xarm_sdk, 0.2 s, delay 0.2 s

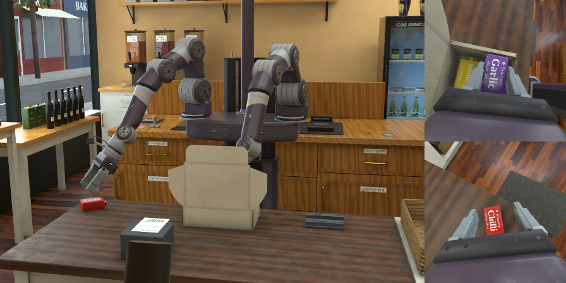R 426 -487 84, 40 -51 -76, -78 -62 1, 79. L 436 -61 73, 0 -65 -76, -100 -2 2, 48. Base. Camera 2122 349 593, -96 -22 -19, -22 98 -1
right.set_servo_cartesian([425.9, -487.2, 84.4, 179.5, -40.4, -51.4])
right.set_gripper_position(710)
left.set_servo_cartesian([436.2, -60.7, 73.4, 178.4, -40.5, -87.9])
left.set_gripper_position(434)
base.move(0.0, 0.0, 0.0)

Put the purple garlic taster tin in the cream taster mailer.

right.set_servo_cartesian([429.5, -487.7, 82.4, 179.4, -40.3, -51.3])
left.set_servo_cartesian([440.1, -61.1, 72.0, 178.5, -40.4, -87.9])
left.set_gripper_position(381)
base.move(-0.1, 0.0, 0.0)
